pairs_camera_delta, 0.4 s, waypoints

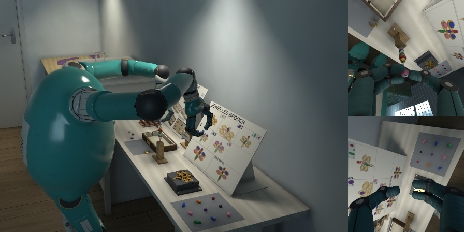R 114 63 1521, 31 87 38, -71 48 -52, 22, tips 0 -20 130, 12 19 131, -12 19 130. L -62 30 1824, -2 100 -9, 92 -2 -40, 6, tips 0 13 129, 12 -10 130, -12 -10 131. Base. Camera 846, 2 -94 -34

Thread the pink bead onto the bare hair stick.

R: position x=+0 y=+0 z=+0 grip=+1 thumb thumb_x=+0 thumb_y=+0 thumb_z=+0 index index_x=+0 index_y=-1 index_z=+0 middle middle_x=+0 middle_y=+0 middle_z=+0 | L: position x=+0 y=+2 z=+1 rotation rx=+0.1 ry=+0.0 rz=+0.0 grip=-2 thumb thumb_x=+0 thumb_y=-1 thumb_z=+0 index index_x=+0 index_y=+1 index_z=+0 middle middle_x=+0 middle_y=+1 middle_z=+0
